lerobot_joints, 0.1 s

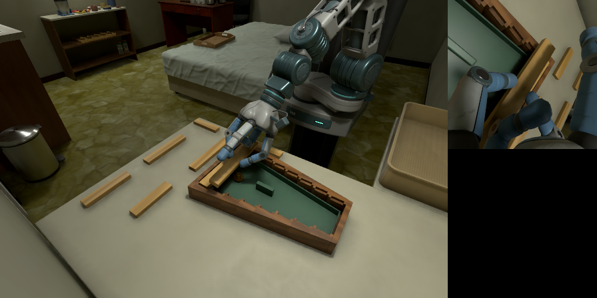R joints -62 79 10 128 -2 3 67, 587 22 93, 62 -15 -77, 4 -97 22, 23, tips 0 -24 157, 107 0 151, 0 19 159, 23 0 98. Torso joints 499. Base. Camera 973 308 507, -59 -51 -63, -64 76 -1
{"j1.pos": -61.7, "j2.pos": 78.9, "j3.pos": 9.9, "j4.pos": 127.9, "j5.pos": -2.3, "j6.pos": 2.9, "j7.pos": 66.8, "grip.pos": 14, "thumb_x.pos": 0.0, "thumb_y.pos": -23.6, "thumb_z.pos": 156.6, "index_x.pos": 106.6, "index_y.pos": 0.0, "index_z.pos": 150.6, "middle_x.pos": 0.0, "middle_y.pos": 18.7, "middle_z.pos": 158.7, "ring_x.pos": 23.5, "ring_y.pos": 0.0, "ring_z.pos": 98.1, "t1.pos": 499.1, "forward.pos": 0.0, "left.pos": 0.0, "turn_left.pos": 0.0}

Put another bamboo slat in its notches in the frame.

{"j1.pos": -63.2, "j2.pos": 78.9, "j3.pos": 11.3, "j4.pos": 130.3, "j5.pos": -0.8, "j6.pos": -1.0, "j7.pos": 67.5, "grip.pos": 5, "thumb_x.pos": 0.0, "thumb_y.pos": -17.4, "thumb_z.pos": 154.0, "index_x.pos": 106.1, "index_y.pos": 0.0, "index_z.pos": 150.6, "middle_x.pos": 0.0, "middle_y.pos": 8.2, "middle_z.pos": 154.0, "ring_x.pos": 23.4, "ring_y.pos": 0.0, "ring_z.pos": 98.1, "t1.pos": 499.1, "forward.pos": 0.0, "left.pos": 0.0, "turn_left.pos": 0.0}
